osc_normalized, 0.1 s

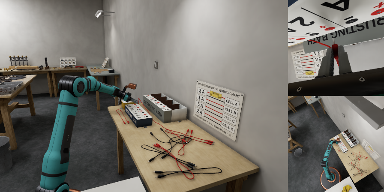R 816 400 122, 76 -47 -44, 52 85 0, 11. Camera 76 -890 619, 51 81 -28, 85 -53 1

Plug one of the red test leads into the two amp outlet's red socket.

[0.002, -0.008, 0.000, 0.000, 0.000, 0.000, 1.00]
